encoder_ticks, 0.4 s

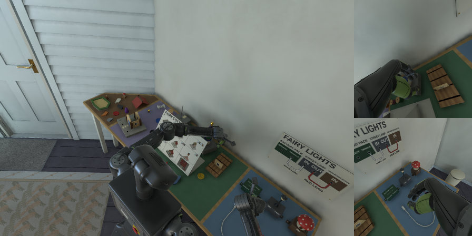R joints 93 80 -78 134 62 -88 132, 443 -321 1121, 47 39 -79, 41 -89 -20, 6, tips 15 37 124, 24 57 126, 6 57 125, -10 40 66, -21 39 60. L joints 93 4 -96 52 64 -69 60, 676 21 1031, -2 3 -100, -99 -12 2, 20, tips 15 -29 124, 23 -64 126, 6 -64 125, -10 -40 66, -21 -39 59. Torso joints 465. Base. Camera -190 -318 2102, 54 47 -70, 70 -71 7
3107,2962,1166,3573,2748,1047,3553,6,15,37,124,24,57,126,6,57,125,-10,40,66,-21,39,60,3110,2094,958,2635,2780,1266,2734,20,15,-29,124,23,-64,126,6,-64,125,-10,-40,66,-21,-39,59,465,0,0,2048

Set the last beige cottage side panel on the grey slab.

3108,2962,1167,3573,2750,1046,3552,6,15,36,124,24,57,126,6,57,126,-10,40,66,-21,39,60,3030,2072,924,2606,2755,1397,2707,19,15,-29,124,23,-64,126,6,-64,125,-10,-40,66,-21,-40,59,464,0,0,2048
